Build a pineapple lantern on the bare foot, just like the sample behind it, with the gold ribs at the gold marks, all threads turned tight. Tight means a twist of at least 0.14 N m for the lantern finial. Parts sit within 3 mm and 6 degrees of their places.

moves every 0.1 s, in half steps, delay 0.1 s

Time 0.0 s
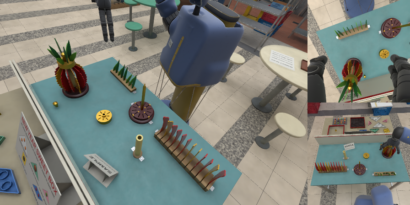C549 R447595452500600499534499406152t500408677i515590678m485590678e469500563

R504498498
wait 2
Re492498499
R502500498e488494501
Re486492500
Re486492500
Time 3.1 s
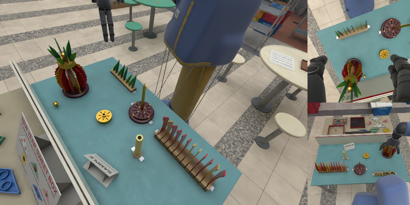C549 R447595452500600500534500406152t500408677i515590678m485590678e444471556

R504496498e482484496
Re486490496
Re490494499
Re490494499
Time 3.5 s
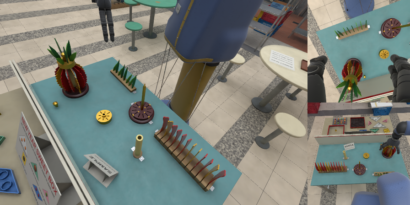C549 R447595452500600500534500406152t500408677i515590678m485590678e442468555

hold
R504496498e494498501
Re494500501
hold
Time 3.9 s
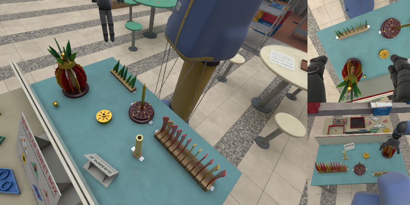C549 R447595452500600500534500406152t500408677i515590678m485590678e441467554

hold
hold
hold
B498502501
B494507505
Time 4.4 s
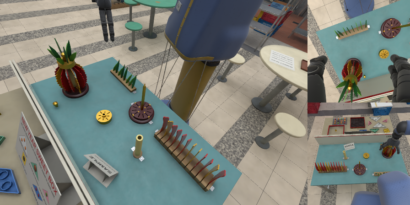C549 R447595452500600500534500406152t500408677i515590678m485590678e441467554

B489513510
B483520516
B477526521
B472532525
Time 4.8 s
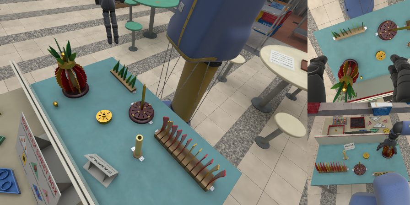C549 R454595445500600499537499407152t500408677i515590678m485590678e446466546

B467538529
B463542533
R502498500 B459546536
B456549539
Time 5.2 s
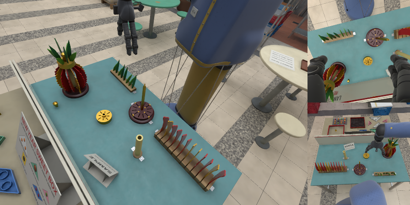C549 R479595424500600500544500410152t500408677i515590678m485590678e462466525

B454552541
B452553542
B452554542
B452553542
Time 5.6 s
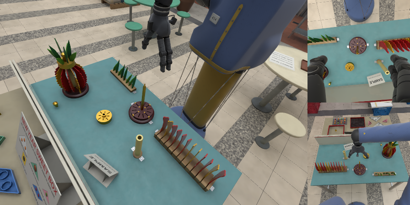C549 R521595395500600500556500417152t500408677i515590678m485590678e494466490

B453552541
B455550540
B458547537
B461544534
